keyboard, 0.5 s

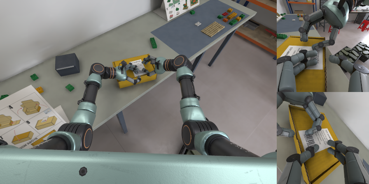R 38 611 525, -70 56 44, 11 -53 84, 21, tips 0 -19 145, 12 20 146, -12 19 147. L 5 620 475, 87 41 27, 29 0 -96, 26, tips 0 23 130, 12 -21 131, -12 -21 130. Base. Head 2 60. Camera 707, 0 87 50, 100 0 0

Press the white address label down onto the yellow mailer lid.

R> d19 r48 w18 z4 thumb 0 -1 1 L> a19 r36 w3 x1
